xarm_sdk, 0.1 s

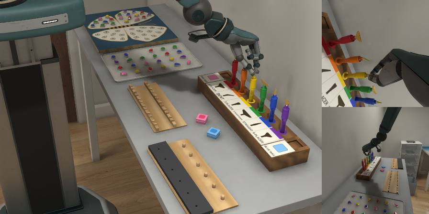R 301 625 149, 50 20 -84, -21 97 11, 0, tips 16 40 123, 17 54 125, 7 45 63. Base. Camera 1246 5 747, -79 28 -55, 34 94 -1
arm.set_servo_cartesian([300.7, 624.7, 148.6, 172.5, 31.9, -171.8])
arm.set_gripper_position(0)
arm.move_thumb(16.1, 40.4, 123.5)
arm.move_index(16.7, 53.6, 125.1)
arm.move_middle(6.6, 44.7, 62.9)
base.move(0.0, 0.0, 0.0)

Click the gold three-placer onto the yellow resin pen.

arm.set_servo_cartesian([301.2, 624.9, 144.0, 172.6, 31.8, -171.7])
arm.set_gripper_position(2)
arm.move_thumb(18.7, 50.2, 119.9)
arm.move_index(18.4, 42.6, 120.9)
arm.move_middle(6.6, 44.1, 63.5)
base.move(0.1, 0.0, 0.0)
